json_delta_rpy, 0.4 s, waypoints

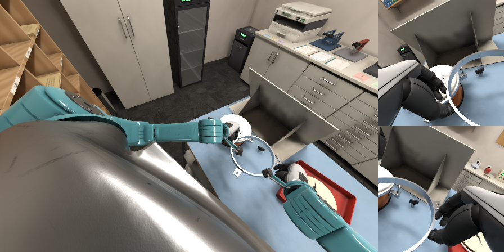R 396 -101 135, 17 26 -95, 95 -31 9, 20, tips 15 29 125, 21 66 126, 4 62 125. L 410 82 134, 13 -27 -95, -98 -16 -8, 20, tips 15 -28 125, 21 -65 126, 4 -62 125. Base. Camera 95 47 614, 42 38 -82, 67 -74 0

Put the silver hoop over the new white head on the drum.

{"right": {"position": {"x": 55.8, "y": 94.3, "z": 4.0}, "rotation": {"roll": 0.3, "pitch": 0.1, "yaw": -13.0}, "grip": 0.05, "thumb": {"thumb_x": 3.1, "thumb_y": 4.6, "thumb_z": -1.4}, "index": {"index_x": 0.1, "index_y": -7.6, "index_z": -2.2}, "middle": {"middle_x": 0.0, "middle_y": 0.2, "middle_z": 0.1}}, "left": {"position": {"x": 96.1, "y": 75.6, "z": 4.4}, "rotation": {"roll": -0.8, "pitch": 0.0, "yaw": -14.8}, "grip": 0.04, "thumb": {"thumb_x": 3.0, "thumb_y": -3.5, "thumb_z": -1.1}, "index": {"index_x": 1.0, "index_y": 7.2, "index_z": -2.1}, "middle": {"middle_x": 0.0, "middle_y": 0.0, "middle_z": -0.2}}}
